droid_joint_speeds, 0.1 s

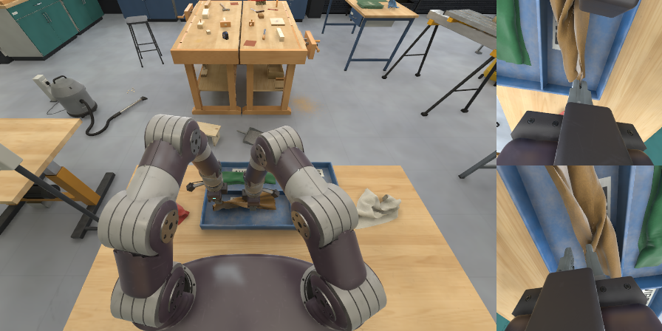R joints -26 49 23 92 -1 16 -64, 414 -21 877, 1 0 -100, 100 0 1, 26. L joints -10 31 34 97 1 18 -81, 411 127 927, -1 0 -100, -100 0 1, 2. Torso joints 806. Base. Head 0 52. Camera 18 0 1675, 61 0 -79, 0 -100 0

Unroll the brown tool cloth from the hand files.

[-0.06, 0.16, 0.01, -0.12, 0.00, -0.05, 0.07, 0.73, 0.00, 0.00, 0.00, 0.00, 0.00, 0.00, 0.01, 1.00, 0.000, 0.000, 0.000, 0.00, 0.00, 0.00]
